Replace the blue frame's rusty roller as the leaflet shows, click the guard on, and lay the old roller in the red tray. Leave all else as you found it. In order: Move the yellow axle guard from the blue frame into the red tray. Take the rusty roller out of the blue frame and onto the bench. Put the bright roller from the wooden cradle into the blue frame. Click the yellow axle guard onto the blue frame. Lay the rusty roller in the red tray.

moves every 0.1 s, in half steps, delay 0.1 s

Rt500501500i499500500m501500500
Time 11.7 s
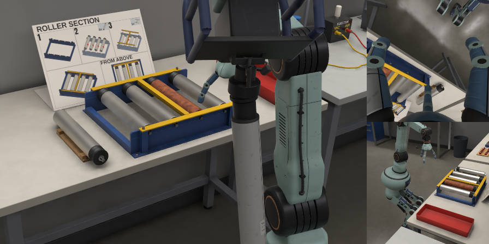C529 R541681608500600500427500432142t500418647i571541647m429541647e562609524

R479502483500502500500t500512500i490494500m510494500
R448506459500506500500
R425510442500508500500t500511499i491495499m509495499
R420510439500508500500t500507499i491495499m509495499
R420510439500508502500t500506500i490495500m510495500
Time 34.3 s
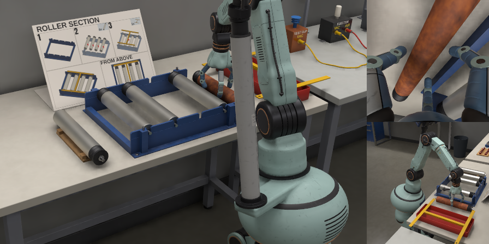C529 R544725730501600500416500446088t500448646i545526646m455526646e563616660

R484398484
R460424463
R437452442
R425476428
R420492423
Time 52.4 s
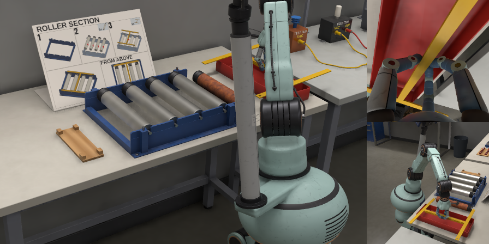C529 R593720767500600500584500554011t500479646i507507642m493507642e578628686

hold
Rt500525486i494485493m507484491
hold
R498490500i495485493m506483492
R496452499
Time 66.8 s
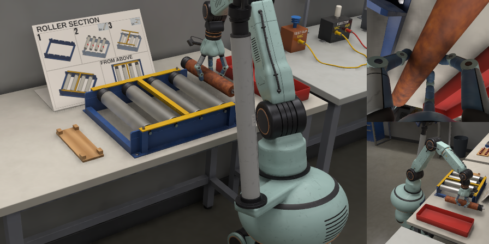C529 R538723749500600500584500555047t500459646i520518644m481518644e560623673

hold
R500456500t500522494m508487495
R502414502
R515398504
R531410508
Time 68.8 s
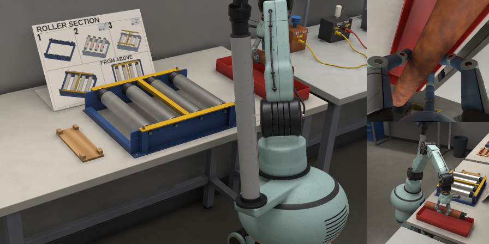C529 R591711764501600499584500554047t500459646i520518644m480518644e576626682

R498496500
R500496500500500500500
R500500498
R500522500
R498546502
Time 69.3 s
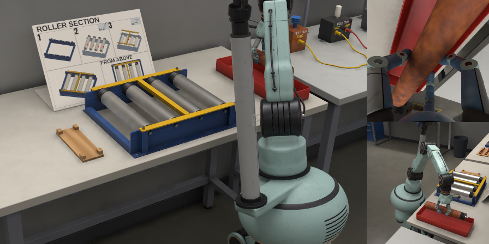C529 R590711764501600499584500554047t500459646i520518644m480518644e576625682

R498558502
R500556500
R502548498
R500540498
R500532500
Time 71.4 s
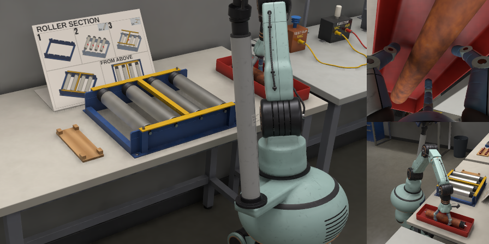C529 R590727764501600499584500554103t500437647i549530647m451530647e576629686

R510402484
R515404478i501500500
R518408471
R520418471
R516432473
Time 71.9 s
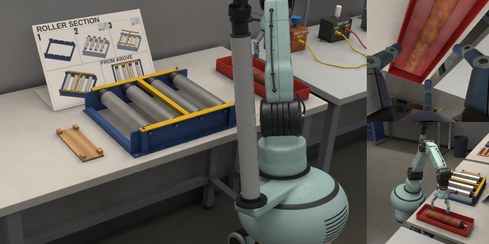C529 R593700760501600499584500554103t500440647i551530647m449530647e577622676

R510462484
R503488495
R500500502
hold
hold
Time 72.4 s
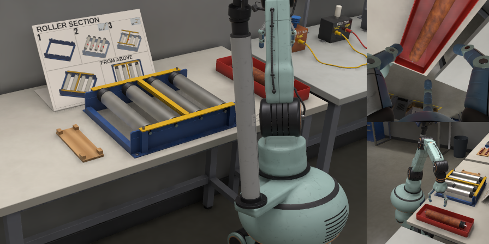C529 R596691756501600499584500554103t500440647i552530647m449530647e577619672

hold
hold
hold
hold
hold
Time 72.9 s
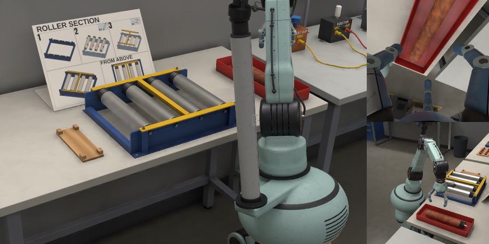C529 R596691756501600499584500554103t500440647i552530647m449530647e577620672

hold
hold
hold
hold
hold
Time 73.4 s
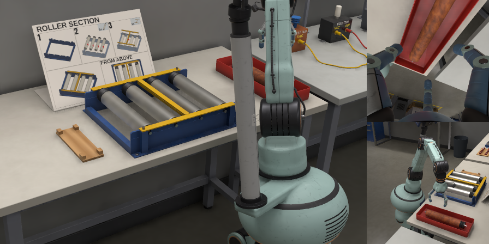C529 R596691756501600499584500554103t500440647i552530647m449530647e577620672

done
